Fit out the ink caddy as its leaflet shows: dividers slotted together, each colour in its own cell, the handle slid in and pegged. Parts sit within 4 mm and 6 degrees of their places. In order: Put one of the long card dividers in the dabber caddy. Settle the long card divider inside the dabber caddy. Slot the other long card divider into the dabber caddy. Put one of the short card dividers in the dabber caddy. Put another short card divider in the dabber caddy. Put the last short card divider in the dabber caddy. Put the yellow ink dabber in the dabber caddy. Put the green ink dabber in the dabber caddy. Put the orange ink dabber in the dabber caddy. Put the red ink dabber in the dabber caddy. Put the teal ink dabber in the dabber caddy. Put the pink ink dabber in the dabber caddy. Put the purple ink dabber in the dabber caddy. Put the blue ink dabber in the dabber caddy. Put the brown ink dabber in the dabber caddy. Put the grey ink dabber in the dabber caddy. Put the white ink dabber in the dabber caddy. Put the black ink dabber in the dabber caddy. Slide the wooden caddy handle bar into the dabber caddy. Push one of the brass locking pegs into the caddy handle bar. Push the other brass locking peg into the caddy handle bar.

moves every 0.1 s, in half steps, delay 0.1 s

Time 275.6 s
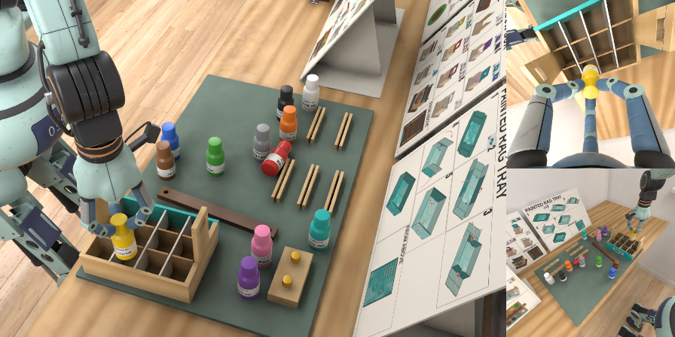C545 R452667388500600500538500408021t500482646i516509645m484509646e419546442

R500540503
R500552500
R501550499
R501536499t500505497i494497497m507495496
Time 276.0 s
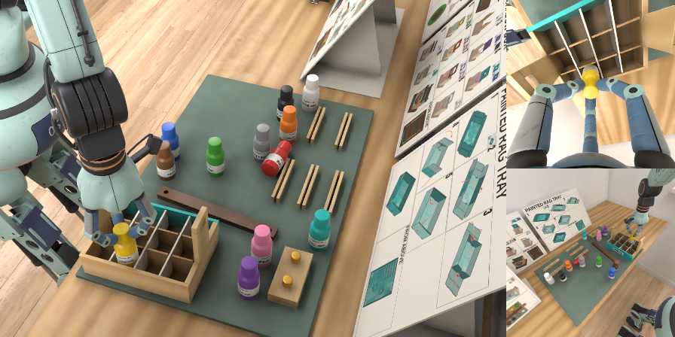C545 R452677388500600500538500408021t500482646i516509645m484509646e423550438

R500520500t500502499i498499499m502498499
R499508501t500499500i501501500m499501500
Rt500497500i503502500m497502500
R500500500t500497500
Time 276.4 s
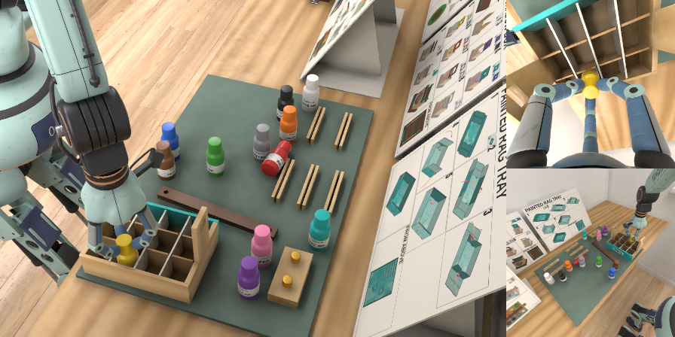C545 R452680388500600500538500408024t500480646i517510645m483510646e424551436

hold
Rm498501500
R500498500t500498501i501501501
R500486500i501501501
